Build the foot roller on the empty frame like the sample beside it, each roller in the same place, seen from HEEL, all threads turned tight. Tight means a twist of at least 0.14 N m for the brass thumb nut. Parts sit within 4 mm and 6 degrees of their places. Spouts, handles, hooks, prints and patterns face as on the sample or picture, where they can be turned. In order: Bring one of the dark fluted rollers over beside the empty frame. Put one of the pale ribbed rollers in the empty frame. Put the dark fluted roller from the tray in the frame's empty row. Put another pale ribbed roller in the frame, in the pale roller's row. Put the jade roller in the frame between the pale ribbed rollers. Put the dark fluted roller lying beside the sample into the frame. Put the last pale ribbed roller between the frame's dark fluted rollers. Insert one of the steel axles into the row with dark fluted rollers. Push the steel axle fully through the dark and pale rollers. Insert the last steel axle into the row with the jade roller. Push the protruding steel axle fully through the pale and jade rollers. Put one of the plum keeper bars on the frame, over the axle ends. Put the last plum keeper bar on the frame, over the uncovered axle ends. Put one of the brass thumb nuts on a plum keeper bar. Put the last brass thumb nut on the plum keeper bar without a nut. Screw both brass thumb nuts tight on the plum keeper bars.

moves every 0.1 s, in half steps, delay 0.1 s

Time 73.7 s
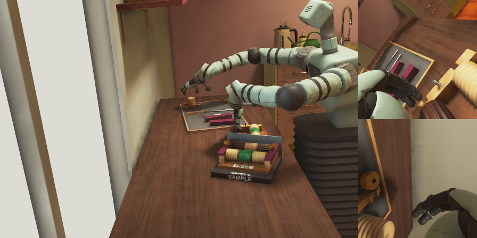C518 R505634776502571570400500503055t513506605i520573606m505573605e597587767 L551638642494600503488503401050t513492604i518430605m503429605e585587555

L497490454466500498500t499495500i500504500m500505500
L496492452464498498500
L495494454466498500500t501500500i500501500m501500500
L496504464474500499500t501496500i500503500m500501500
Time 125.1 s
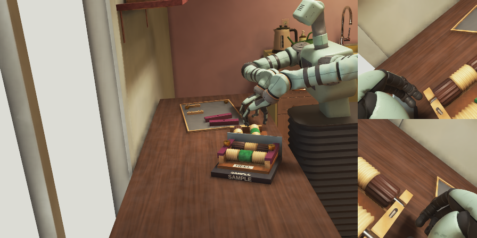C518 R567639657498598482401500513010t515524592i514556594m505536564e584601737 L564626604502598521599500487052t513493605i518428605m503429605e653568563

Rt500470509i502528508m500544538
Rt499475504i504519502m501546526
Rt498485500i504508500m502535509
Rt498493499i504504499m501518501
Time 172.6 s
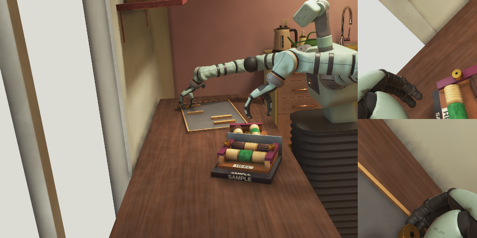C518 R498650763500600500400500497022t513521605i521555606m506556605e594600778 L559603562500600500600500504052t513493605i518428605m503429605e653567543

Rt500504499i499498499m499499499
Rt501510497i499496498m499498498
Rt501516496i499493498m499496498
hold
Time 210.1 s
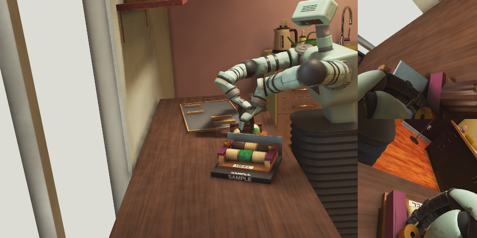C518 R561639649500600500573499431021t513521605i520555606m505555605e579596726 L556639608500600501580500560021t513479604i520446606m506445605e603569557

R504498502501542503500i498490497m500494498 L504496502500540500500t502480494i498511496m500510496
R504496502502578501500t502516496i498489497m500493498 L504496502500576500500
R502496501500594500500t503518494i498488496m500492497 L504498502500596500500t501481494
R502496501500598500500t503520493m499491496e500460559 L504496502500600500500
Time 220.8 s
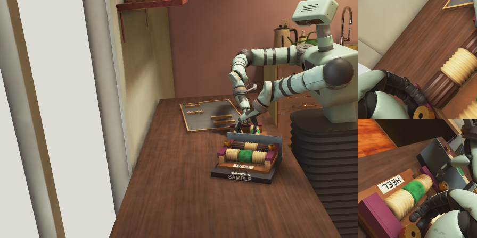C518 R561639648500600501509501400036t513515604i520564605m505564606e579585741 L556639607501600500600499493036t513485604i520436605m505436605e620568547

R504498502497408501500t500505499i500498500m500497499 L499496502500408500500t500495500i499502500m500502500
R504496502497410501500t500501500i500499500m500498500 L502496501498412499500t500499500i500501500m500501500
R504498502500442500500t500504500i500496500m500495500 L504498502497442501500t500496500i500505500m500505500
R504496502502480501500i500496500 Lt500496500
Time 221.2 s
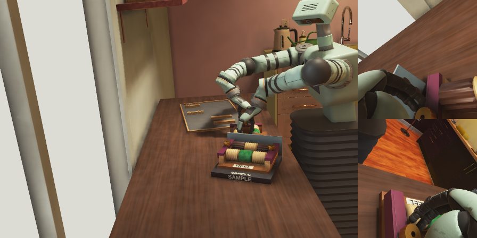C518 R561639648501600499569498428032t513517604i520562605m505561605e579594728 L555639607499600501584500555032t513482604i520438605m505437605e606568555

R504496502501496503500t500504500i500496500m500495500 L505496503498494499500i500505500m500505500
R504496502501496503500t500504500i500496500m500495500 Lt500502500i500505500m500505500
Ri500496500m500495500 Li500505500m500505500
R503498504500504500500t499503500i500496500m500499500 L502498501501502498500t500503500i500505500m500505500
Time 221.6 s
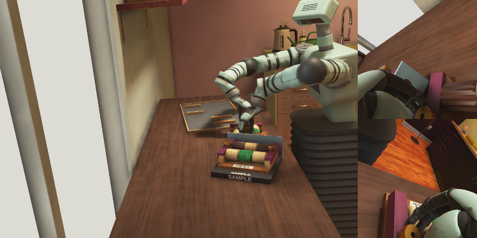C518 R561639648500600499573500432023t513521604i520557605m505556606e579594725 L555639607499600500580501560024t513480604i520444605m505443605e603568557

R503498504500502500500t499499500i500496500 Lt500499500i500501500m500501500
R503496504500498500500t500504499i499499499m500496498 L503498504500498500500t501489498i499504498m500504498
Rt501514496i499494498m500491496 Lt502479495i498509497m500508496
R501498503500504500500t502519494i498492497m499489495 L503496504500504500500t503474491i498512496m499512495
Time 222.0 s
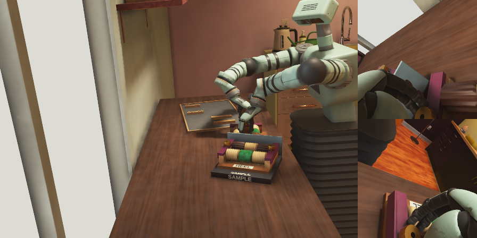C518 R561639648500600499573499431022t513522604i520556605m505556605e579594725 L555639607500600501580500560020t513479604i520446605m505445605e603568557

R502498501500530500500m499489496 L504496502500530500500i498512496
R504496502500560500500 L504496502500558500500t502476491i498514496m499513495
R504496502500574500500t501519494i499490498 L504496502500574500500i498514495
R502496501500576500500t502522492i499489497m500488495e498472555 L504496502500578500500m501512495
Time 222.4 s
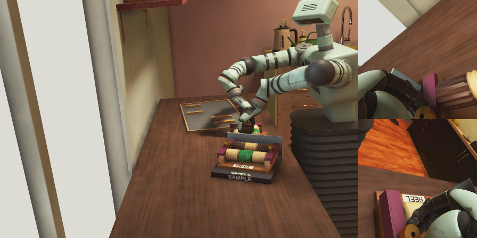C518 R561639648500600500548500412019t514523604i519555605m505554605e579593731 L555639607501600500594499533017t516476604i520446605m504447605e608569553

R504496502497552501500t502525491i499488497m500487495 L502496501501552503500t498477492e538496484
L501496503501522503500
Rt502524491i498490496m500488495 Lt495477491
R502496501500500500500t501519494i498493498m500491497
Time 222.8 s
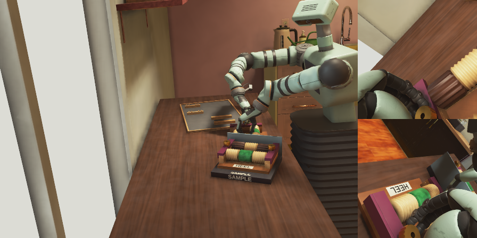C518 R561639648499600499520499402018t513523604i520554605m505554605e579589740 L555639607500600500600500502017t518477604i520447605m504447605e617569549

Rt501517495
Rt501515495i499494498m499493497 Lt497480493i498512496m500509496
Rt500507498i500497499m500497498 Lt497491498i499505499m500504499
Rt500500499i501500500m500500499 Lt500501500i500499500m500499500
Rt500499500i500501500m500501500 Lt500501500i500499500
Rt500499500i500502500m500502500 Lt500502500i500498500m500498500
Rt500499500i500503500m500502500 L504496502t499502500i500498500m500498500
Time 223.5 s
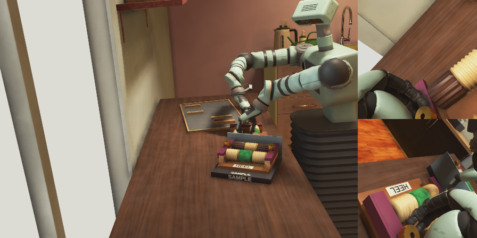C518 R561639648500600499520499402023t514520604i520556605m505556605e579589739 L555639607500600501600500502021t518479604i520444606m504445605e617569548

Rt500497500i500504500m500504500 Lt499504500i500495500m500495500
Ri500502500 Lt497504500m501494500
Ri500501500m500503500 Lt496502500
Rt500499500i500501500m500502500 Lm501498500
Lt497500500
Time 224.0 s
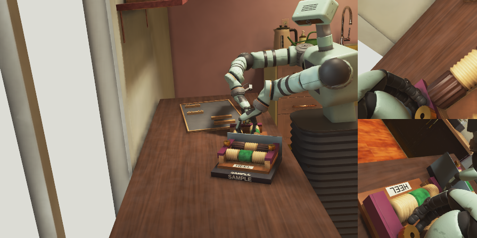C518 R561639648500600499520499402029t513518604i520559605m505559605e579589739 L555639607500600501600500502030t516482604i520440606m505440605e618568548

Rt499501500
hold
hold
R503498504502466501500t500497500i500504500m500503500 L504498502499544497500t499503500i500497500m500497500
R503500504503434499500t500499500i500502500m500501500 L504500502499588497500
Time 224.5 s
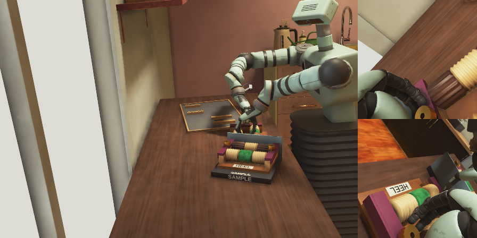C518 R561639648499600500523500403030t513518604i520560605m506561605e579589739 L556639607500600500600500497030t513482604i520439606m505439605e618568548

R503500499501430498500 L503498499502594501500
R503498499500436500500 L501496498502584501500
R502498501500450500500t500505500i500495500m500495500 L500496500502580501500
Rm500495500 L499496502502582501500
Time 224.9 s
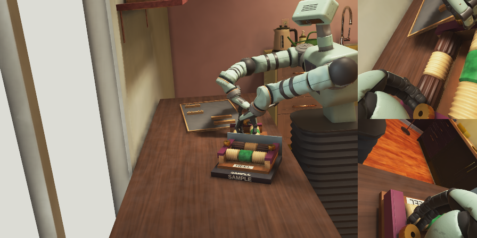C518 R561639648500600500568500427032t513517604i520562605m506562605e579594728 L556639606501600500576499435036t512485604i520437606m505436605e624568546

Rm500495500 L500496504502586501500
R503498504501498503500t500504500i500495500m500495500 L502494505502592501500
Rt500499500i500495500m500495500 L502494505502600501500t500498500i500502500m500502500e440522523
R504496502500500500500t500498500m500499500 L503496504500604500500t500495500i499503500
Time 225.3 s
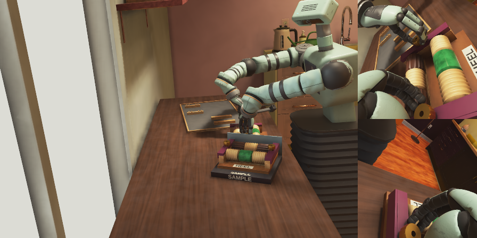C518 R561639648499600500573501431022t513521604i521556605m506556606e579594725 L555639607501600500518500402036t512485604i520437606m505436605e618571548

R503496504500502500500t501506499i499498500m500497499 L503496504500600500500t500498500i500502500
Rt501514497i498495498m499494497 L503496504500564500500t500496500i500506500m500505500
R503498504500498500500t502521494i498491497m499490496 Lt500496500i500506500m500505500
R504496502500500500500 L504496502497504501500i500506500m500505500
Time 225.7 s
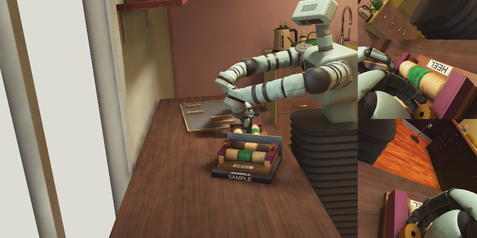C518 R561639648500600500572500431020t513523604i520556605m505555605e579594725 L555639607501600500461501408028t513482604i520441606m505440605e605575554

R504496502500506500500i499489497m500489496 L504496500500502500500t500497500i500506500m500505500
R504498502500536500500t502519494 L504498502500500500500t500497500i500501499m500505500
R502496501500570500500e495490561 Lt500496500m500501500
R503496504500586500500 Lt500499500i499504499m500502499e496496503
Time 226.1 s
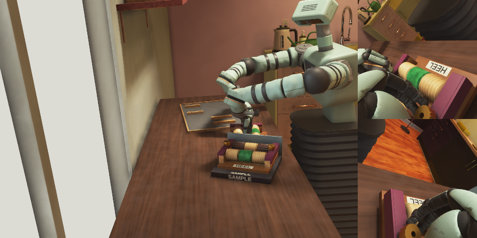C518 R561639648500600501558501418019t512523604i521554605m505554605e579594728 L555639607500600500460500408021t513479604i520444606m505444606e605575554

R503498504500592500500 L502496501500502500500t501491498i499508499m500505498
R502498501499592502500 Lt501486496i499511498m500508497
R504496502499590502500
R504496502498590499500 Lt501485496i499510497m500508497
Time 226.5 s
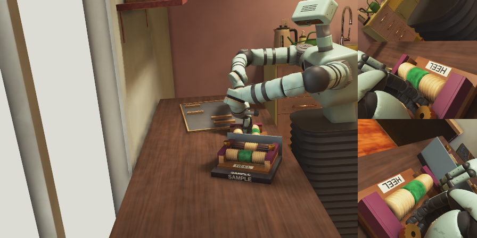C518 R561639648500600502492502400019t512523604i521554605m505554605e578584740 L555639607500600500459500409019t513477604i520446606m505445605e605575554

R504498500498586499500 Li498510497
R504496500497556501500 Lt501483495i498511497m499509497
R502496501499520502500 Lt502481494i498512496m499510496
Lt502480493i498512496
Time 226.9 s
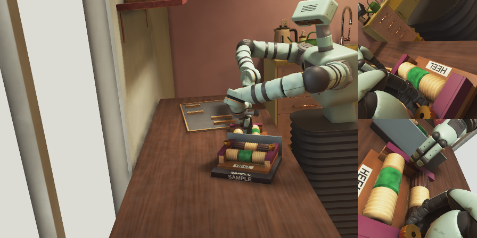C518 R561639648500600500445500417018t511523604i521554605m505554605e580572738 L555639607501600500459500409019t513477604i521446606m505446605e605575554

R502496501t504518494i498492497m500491496
R502496501500506500500t505520494i498491497m499490496
R502496501500540500500
R502496501500582500500
